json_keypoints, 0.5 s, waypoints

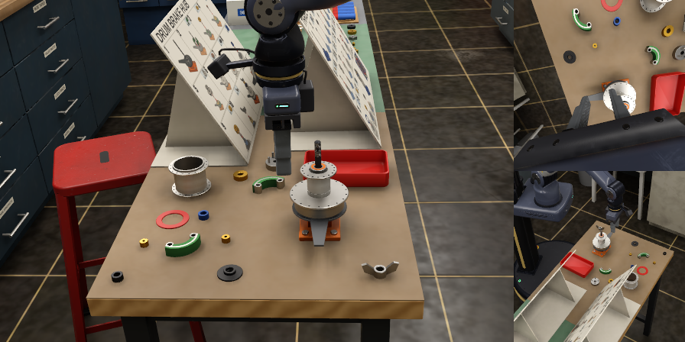R 498 -238 148, 2 -1 -100, -20 -98 0, 38. Camera 681 545 573, -16 -86 -48, -97 22 -7
{"arm": {"points": [496.6, -236.9, 267.8, 504.1, -209.5, 147.7, 492.7, -265.9, 147.9]}}

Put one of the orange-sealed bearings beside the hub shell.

{"arm": {"points": [436.4, -266.4, 283.7, 446.5, -240.5, 163.5, 426.9, -294.5, 163.9]}}
